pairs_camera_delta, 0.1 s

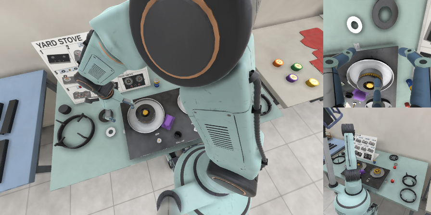R -209 7 596, 1 41 91, 35 -86 38, 109, tips 0 -62 147, 54 31 146, -54 31 147. Base. Head -17 66. Camera 664, 0 -41 -91

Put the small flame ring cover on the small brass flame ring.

position x=-47 y=+5 z=+19 rotation rx=+0.1 ry=-0.4 rz=+0.2 grip=+1 thumb thumb_x=+0 thumb_y=-1 thumb_z=+0 index index_x=+0 index_y=+0 index_z=+0 middle middle_x=+0 middle_y=+0 middle_z=+0 | base forward=+0 left=+0 turn_left=+0.0 | head pan=-0.1 tilt=-0.1
